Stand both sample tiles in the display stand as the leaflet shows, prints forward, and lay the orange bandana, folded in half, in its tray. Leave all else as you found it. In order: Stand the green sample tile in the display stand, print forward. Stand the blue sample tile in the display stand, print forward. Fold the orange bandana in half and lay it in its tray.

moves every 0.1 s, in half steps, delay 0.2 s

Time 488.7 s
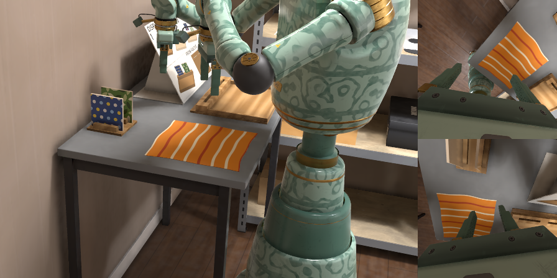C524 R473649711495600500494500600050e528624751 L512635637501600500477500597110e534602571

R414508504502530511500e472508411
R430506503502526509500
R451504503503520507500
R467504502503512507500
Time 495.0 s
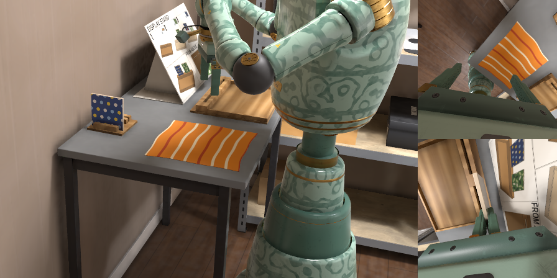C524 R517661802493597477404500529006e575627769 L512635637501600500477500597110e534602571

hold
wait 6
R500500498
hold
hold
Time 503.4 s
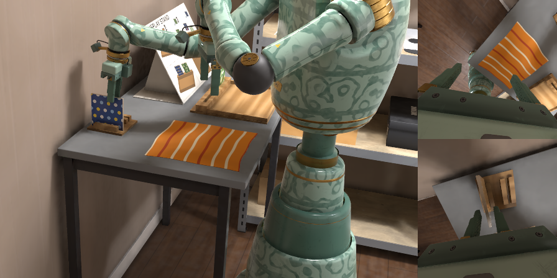C524 R438670693487599504532500595028e518622699 L512635637501600500477500597110e534602571

R502506500500500502497
hold
hold
R500498500
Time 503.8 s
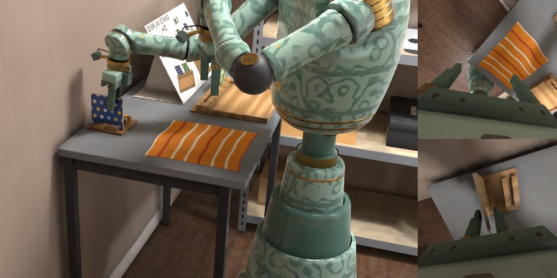C524 R438675693487599504532500595025e518622698 L512635637501600500477500597110e534602571

R500498500500500500475
hold
hold
hold
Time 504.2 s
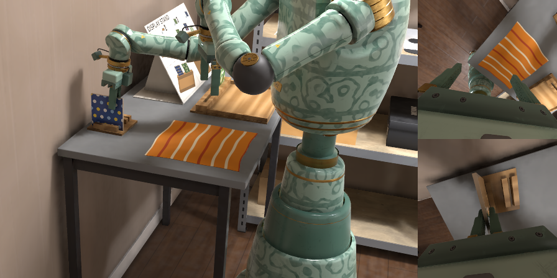C524 R438675693487599504532500595006e518622698 L512635637501600500477500597110e534602571

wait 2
R500486500 L504504489500506500487
R500472500 L511508476500516500460e513504476
R500450498 L519514457500528500460e525502456
R504434499500496500500 L524522439500540500467e538510442
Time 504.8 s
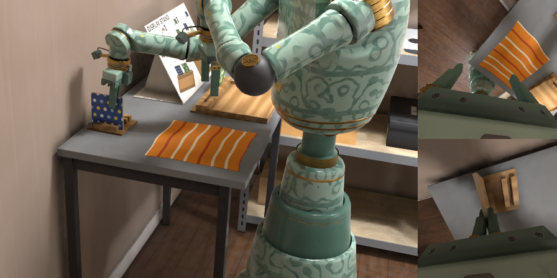C524 R438673693487599504532500595006e518622698 L512636636501600500480500598089e535603571

R511440494500476500500 L529528422500552500500e554516431
R523458488500452502500 L533532413500558500500
R528472483499442504500 L534532409498560500500
R530484483500440502500e519522526 L536534409498560500500e588524438
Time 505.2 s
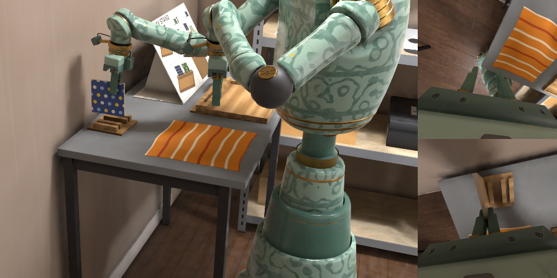C524 R440661692486599502520500598006e518623699 L517641621500600501513499599041e543605559

R530488483500438502500e514520531 L534534409498560500500
R530488483500438502500e514518531 L532534408498562500500
R532488484498438502500e512516533 L534534409498562500500
R532488484498438502500e510512534 L534532409498560500500
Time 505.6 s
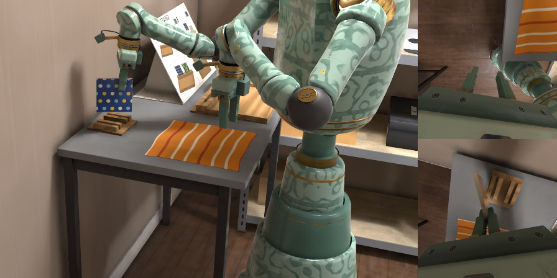C524 R446658688484599496475500597006e522627704 L525648602500600500555499584041e562611545

R532488484497440504500e507508536 L530530418498554502500
R532488484497440504500e505506538 L526526432500546502500e578494478
R532488484498438502500e501502537 L518518450500534500500e552490484
R532490484498438502500e497500536 L510510467498522500500
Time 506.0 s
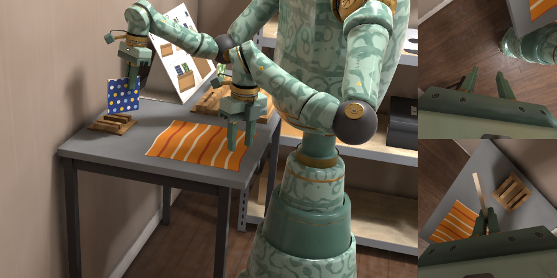C524 R453655685486598488435500576006e524630712 L532655583500600500584500554041e584615539

R532490484496440501500e495496534 L505506485498512500500
R531488486496440501500e497496526
R531486486496440501500e497496518
R531488486496440499500
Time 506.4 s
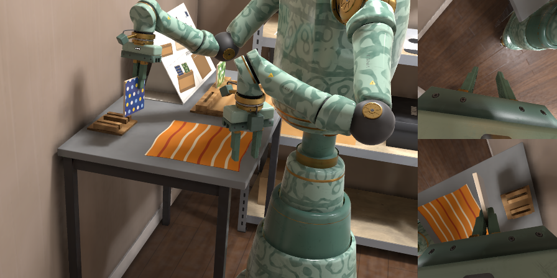C524 R459653681492598481408500539006e524630719 L534657577500600500591500541041e592614536

R533488486496440499500
R533488486496440501500e491492517
R529488487496446501500 L502498500
R525488488498454500500
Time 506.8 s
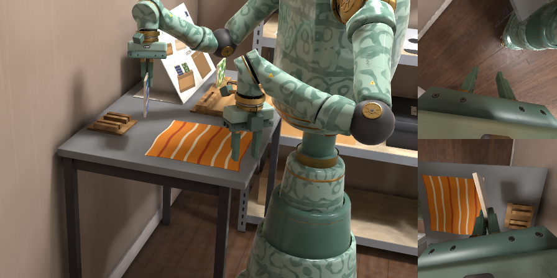C524 R466651678502597477400500494006e522629724 L533657577500600500591500541041e592614536

R518492493498466500500
R511496496498478500500
R506496499
hold
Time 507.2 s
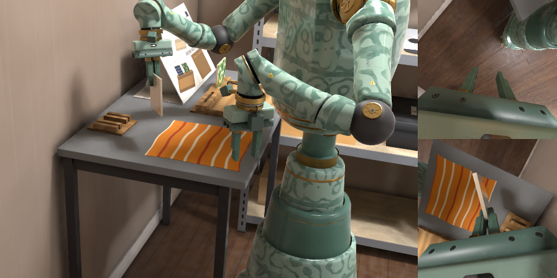C524 R471649676509597477407500464006e520627727 L534657577500600500591500541041e592613536

hold
hold
B500500497
B499498489
B498496476
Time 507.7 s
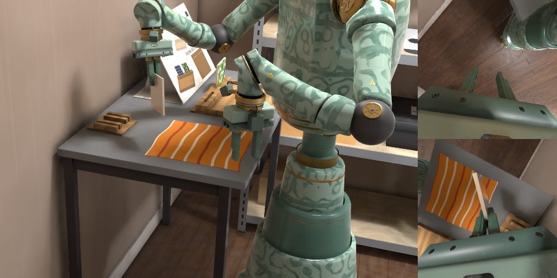C524 R472649676509597478408500462006e520626727 L534657577500600500591500541041e592614536

B497495464
B496493453
B495492443
B495491435
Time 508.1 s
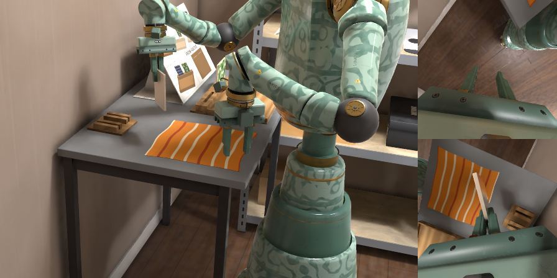C524 R473649685508597477405500468006e525626734 L529657583500600500594500535041e585614538

B494490429
B494489425
B494488422
B494489423
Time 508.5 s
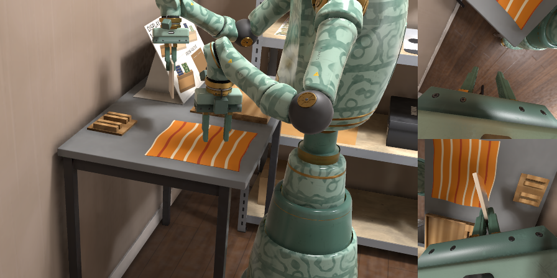C524 R483649716503597476401500489006e541627750 L515657604500600500599500514041e563614547

B494489425
B494490430
B494491436
B495492445
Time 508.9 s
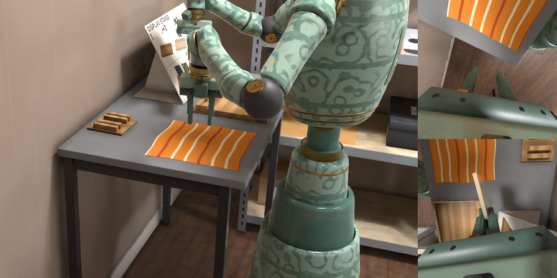C524 R500649746497597476401500512006e565627765 L506657629500600500600500491041e540614562

R500498498 B497493455
B498495466
B498497477
hold
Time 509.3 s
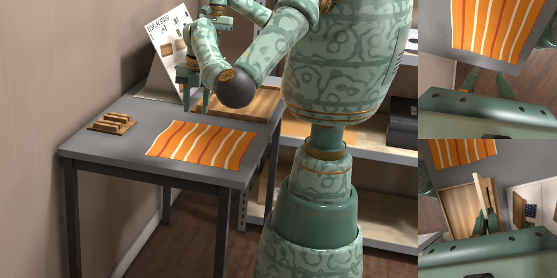C524 R516649763493597477404500527006e584627772 L503657647500600500597500476041e525614577

hold
hold
hold
hold
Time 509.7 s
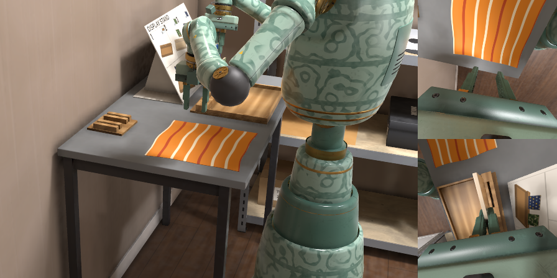C524 R519649765493597477405500530006e589627774 L503657650500600500596500473041e522614581

hold
hold
hold
R495506503
R489514506
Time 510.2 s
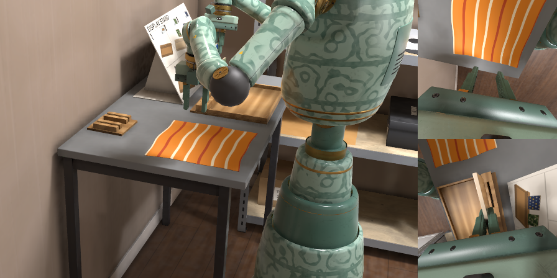C524 R519649765493597477405500530006e589627774 L503657650500600500596500473041e522614581

R477526512e479508470
R468534518500498500500e470510455
R466540520e466506453
R468540518e466502455
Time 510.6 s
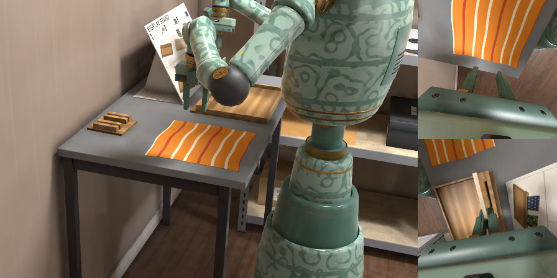C524 R517651766493597477405500530006e586627770 L503657650500600500596500473041e522614581

R475530513502498502500e472498464
R484518509e482498476
R493508505
hold
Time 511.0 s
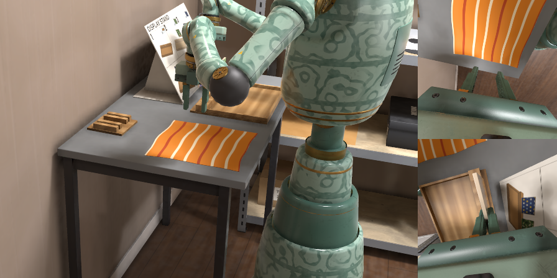C524 R509661770493597476404500528006e579628761 L503657650500600500596500473041e522614581

R500498500
hold
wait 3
R510502492
R520508481498500500500
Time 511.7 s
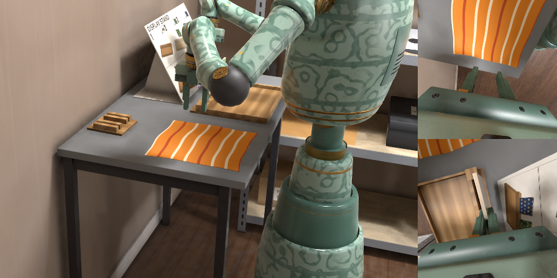C524 R508662771493597477404500528006e578628760 L503657650500600500596500473041e522614581

R530516471496502499500
R533520468496502501500
R525524478
R512522490
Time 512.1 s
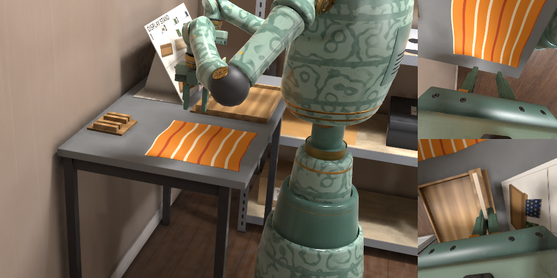C524 R512664768493597476404500529006e582631758 L503657650500600500596500473041e522614581

R504518501498500500500
R503516507
R504510509
R504504511502500500500
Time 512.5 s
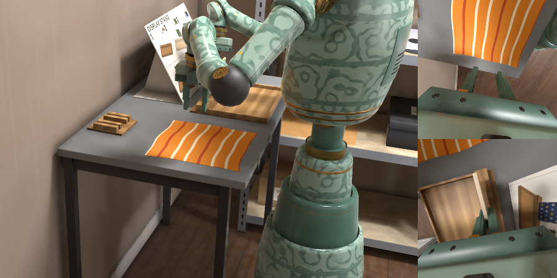C524 R515669765492596474404500529006e586634754 L503657650500600500596500473041e522614581

R501504504504500499500
R500506500506500499500
R500506500509500498500
R498506500509500498500
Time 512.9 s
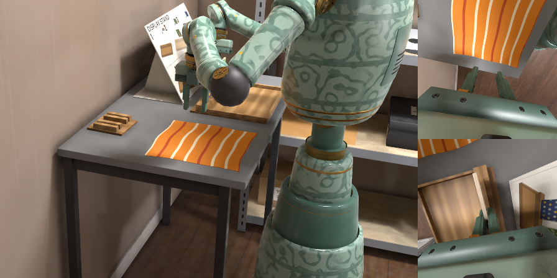C524 R515670766492596474404500529006e586634754 L503657650500600500596500473041e522614580

R498506498509500498500
R498508498509500498500
R499508496509500498500
R499510496509500498500
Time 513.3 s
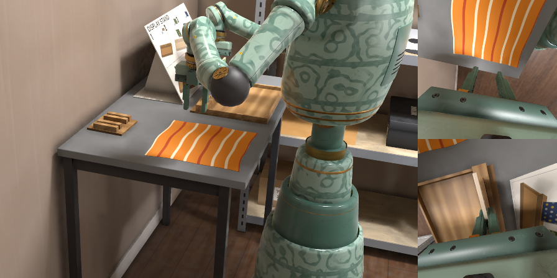C524 R515672765494598479404500529006e585635753 L503657650500600500596500473041e522614580

R499508496508500500500
R499508496506500499500
hold
R500506498
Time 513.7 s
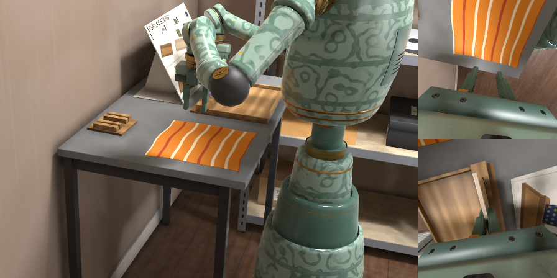C524 R515674764496599486404500529006e585635751 L503657650500600500596500473041e522614581

hold
hold
R500506500498500500518
hold
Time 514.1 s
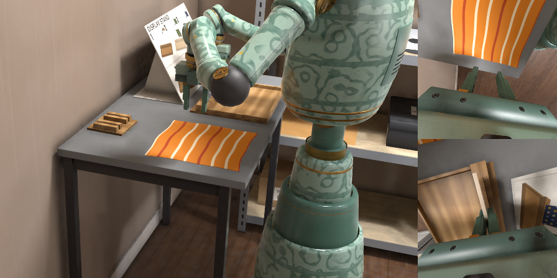C524 R515674764496599488404500529006e585635750 L503657650500600500596500473041e522614581

hold
R500498498500500502500
R500492498
R500482498
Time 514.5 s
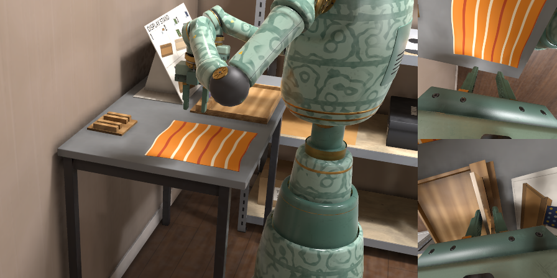C524 R515675764497599487404501529024e585635750 L503657650500600500596500473041e522614581

R500464500 L500504500
R502444500e500486543 L500514498
R503438484500500500509 L501530496
R505446454502500498500 L501546496
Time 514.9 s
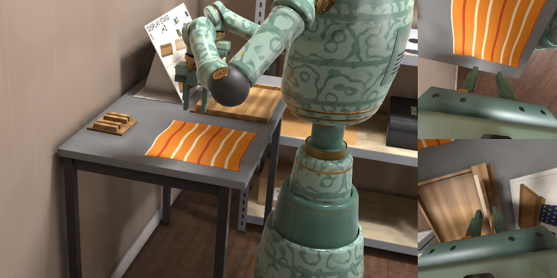C524 R514669764496599487404500529024e585635752 L503658650500600500596500473041e522614581

R504464448e499494518 L501544496
R502484470e501492525 L501522496
Re503490529
R502500500500498500507e503488529 L500500502
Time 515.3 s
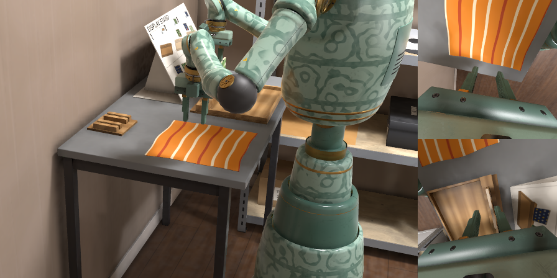C524 R515660756496599489404500529033e585632758 L503666649500600500596500473041e526618581

R504498468502498498500e500496510 L500520500
R506494426504500499500e492502486 L501544496
R509494402507500497500 L501546494
R510496398507498497500 L499530494
